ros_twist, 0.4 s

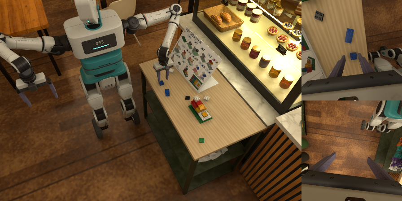R 365 -392 1150, 0 0 -100, 0 100 0, 128. L 252 374 854, 0 0 -100, -3 -100 0, 52. Base. Camera 1301 -148 2146, -56 22 -80, 39 92 -2

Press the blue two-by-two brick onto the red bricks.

right_twist: {linear: {x: 0.000, y: 0.000, z: 0.000}, angular: {x: 0.00, y: 0.00, z: 0.00}}
right_gripper: {position: 0.128}
left_twist: {linear: {x: -0.030, y: -0.013, z: -0.012}, angular: {x: 0.00, y: 0.01, z: -0.01}}
left_gripper: {position: 0.052}
cmd_vel: {linear: {x: 0.000, y: 0.000}, angular: {z: 0.000}}
